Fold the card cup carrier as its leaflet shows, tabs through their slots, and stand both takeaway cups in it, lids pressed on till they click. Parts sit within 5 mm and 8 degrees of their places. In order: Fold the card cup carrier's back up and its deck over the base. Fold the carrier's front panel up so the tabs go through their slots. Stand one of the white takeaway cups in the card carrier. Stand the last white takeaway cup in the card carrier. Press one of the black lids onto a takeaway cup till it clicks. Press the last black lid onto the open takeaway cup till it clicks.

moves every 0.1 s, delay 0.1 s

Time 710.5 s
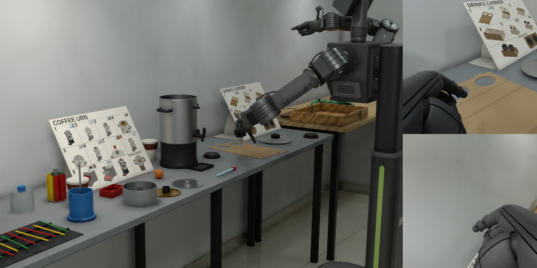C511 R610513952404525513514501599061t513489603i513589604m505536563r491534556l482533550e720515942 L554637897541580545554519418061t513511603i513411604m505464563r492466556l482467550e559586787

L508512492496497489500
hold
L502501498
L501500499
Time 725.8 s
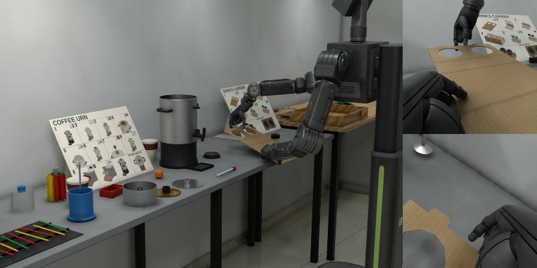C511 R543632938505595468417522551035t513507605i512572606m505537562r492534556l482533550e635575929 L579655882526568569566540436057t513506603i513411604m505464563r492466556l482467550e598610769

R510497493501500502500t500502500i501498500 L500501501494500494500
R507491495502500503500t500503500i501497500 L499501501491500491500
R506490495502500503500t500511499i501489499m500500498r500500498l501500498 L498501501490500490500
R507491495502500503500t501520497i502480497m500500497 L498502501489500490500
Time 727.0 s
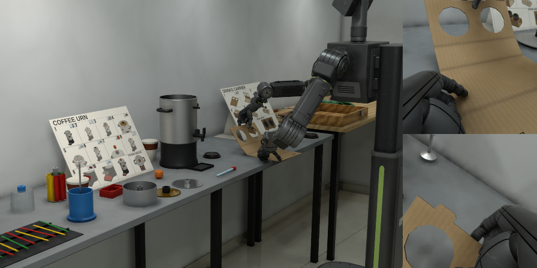C511 R552629931496597474416510553016t513520604i513562606m505536562r492534555l482533550e649579938 L578656883548574548572499430057t513506603i515410604m505464563r492466556l482467550e581604773

R515488488501500503500t501517496i502483496m500500497r500500498l500500498 L501502500496500497500t500503501
R515489488501500503500t502523492i503476492 Lt501504500i495502500
R514491488502500503500t502518493i503481493m500500497r500500497l501500498
R514493489502500503500t501512495i502488495m500500497l501500498 Li494502500
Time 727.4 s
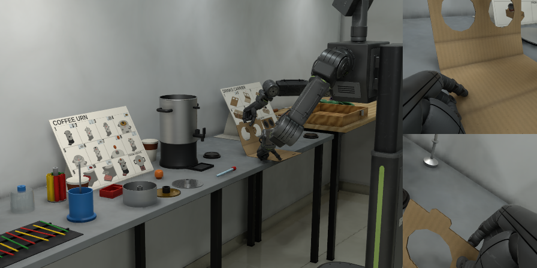C511 R557625927492597476415506553000t514536601i514548602m505536560r492534554l482533548e655580940 L578655883550574545571493430060t512509603i515410604m505464563r492466556l482467550e579603775

R513493490t501509495r500500498 Li494503500
R512494491501499502500t502514493i503484493m500500497r500500498l500500498
R510495492501499502500t502516492i504482491r500500498l500500498 L501504499i493503499
R509496493t502517492i504482491m500500497r500500498 Li493504500
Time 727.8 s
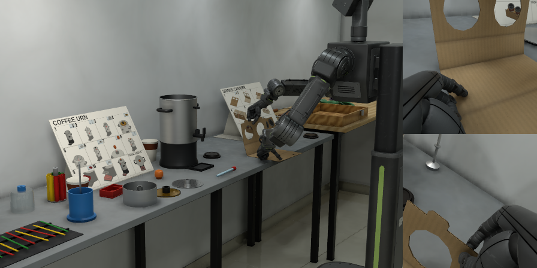C511 R561623924489597478415503553000t514537601i514546602m505536557r492534551l483533546e659581941 L578655883550574545571493430061t512510603i515410604m505464563r492466556l482467550e579603775

R509497493501500501500t502519491i504481491r500500498l500500498 Li493505500
Rr500501498l500501498 Li493507501
Ri504480490m500501499 Li493509501
Rt502520490i504479489m500501499 Li494510502
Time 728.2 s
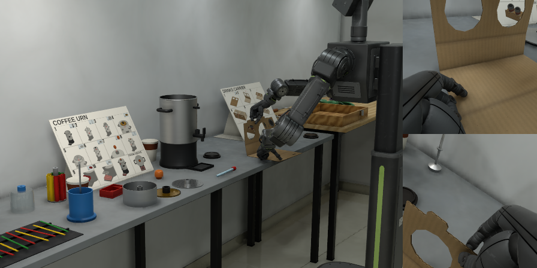C511 R564622922488597479415501553000t514537601i514546603m505536554r492534548l482533544e661581942 L578655883550574545571494430061t512510603i514411603m505464563r492466556l482467550e579603775

Li494512502
Rr499501499l500501500 Li494514502
Li494514502
hold
hold
Li494513502
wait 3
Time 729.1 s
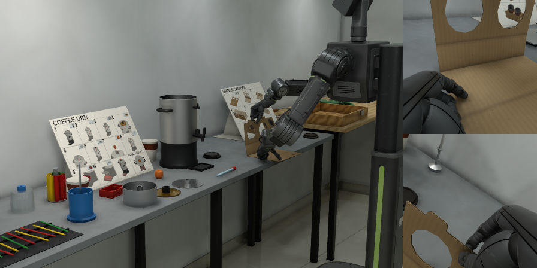C511 R564622922488597479415501553000t514538602i514546604m505537553r491535547l482535543e662581942 L578655883550574545571494430060t513510603i513413604m505464563r492466556l482467550e579602775

hold
hold
hold
hold
hold
hold
Li494513502
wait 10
Li493513501
Ri504478488r500501499
hold
L502505497497500498500
Li494512502
hold
hold
L502506498
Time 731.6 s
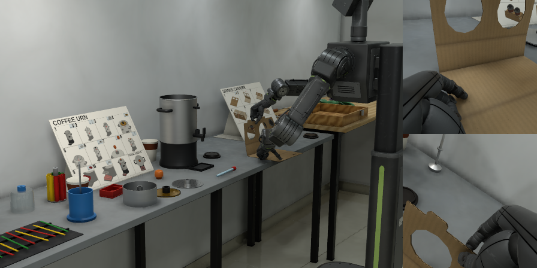C511 R564622921488597479415501553000t514538602i514546603m505537553r491536547l482535543e661581942 L578655883550574545571494430059t513510603i512414605m505464563r492466556l482467550e578602775

hold
hold
hold
hold
Li495512501
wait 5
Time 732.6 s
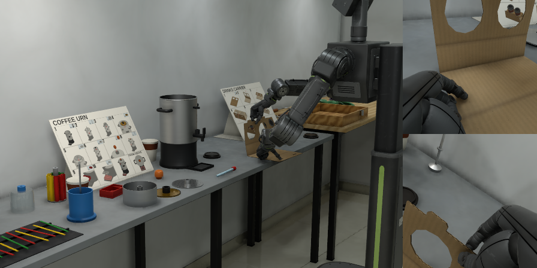C511 R564622922488597479415501553000t514538602i514546603m505537553r491536547l482535543e661581942 L578655883550574545571494430059t513510603i513414604m505464563r492466556l482467550e579602775

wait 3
R506500495503501506500
R512501491507501511500
R517501488509501515500e525512499
R519502486510502516500e526514497 Li495511502
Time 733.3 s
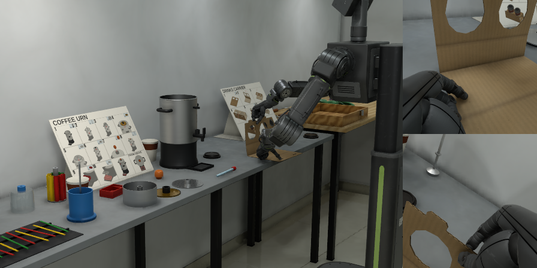C511 R566622920478596485416490553000t514538602i514546603m505537553r491536547l482535543e666584942 L578655883550574545571494430059t513510603i513414604m505464563r492466556l482467550e579602775

R519504486511502516500
R519506486511501517500
R519510486512501518500
R519513486512501519500
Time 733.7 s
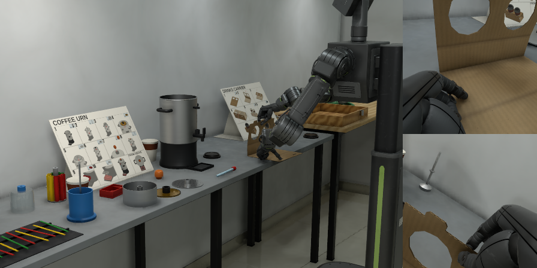C511 R571622916462593496420470552000t515538602i514546604m505537553r491536547l482535543e673588940 L578655883550574545571494430059t513510603i513413604m505464563r492466556l482467550e578602775

R520516486513501520500
R519519486513500520500
R519523486513500519500e528524476
R520527486513500519500e526523474
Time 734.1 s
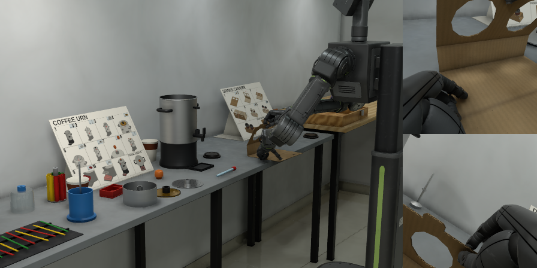C511 R577627911440579510432443546000t515538602i514546604m505537553r491536547l482535543e685598933 L578655883550574545571494430059t513510603i513413604m505464563r492466556l482467550e578602775

R520529486513500519500e522522473
R519531486513500519500e517520472
R517531488513500519500e509518474
R515530490512500518500
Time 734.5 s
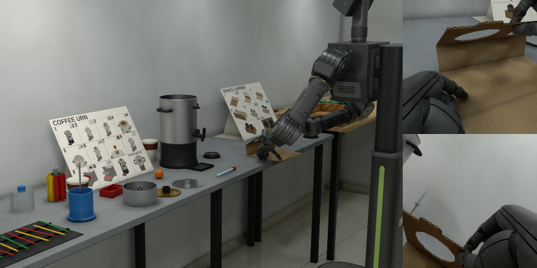C511 R582635907425562521447424536000t514537602i514546603m505537553r491536547l482535543e691604924 L578655883550574545571494430059t513510603i513414605m505464563r492466556l482467550e578602775

R513530491511500517500
R511528492510500516500
R508521495508499511500
Rt502522488l500500499
